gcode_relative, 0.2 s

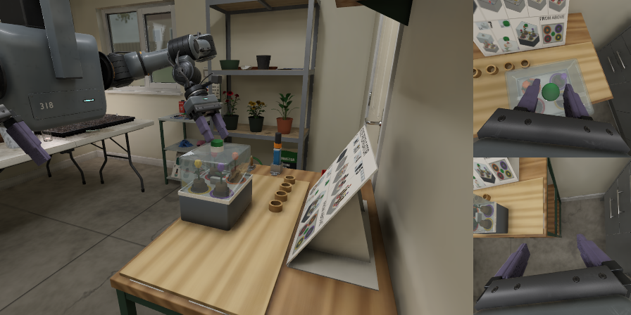R 383 -334 286, 44 21 -87, 16 -98 -15, 94. L 517 112 254, 56 -22 -80, -37 -93 -1, 47. Base. Camera 850 -554 436, -36 88 -32, 93 38 0

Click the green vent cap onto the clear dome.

T2 G91 G1 X-11.9 Y5.0 Z25.6 A0.0 B0.0 C0.0 S86.9
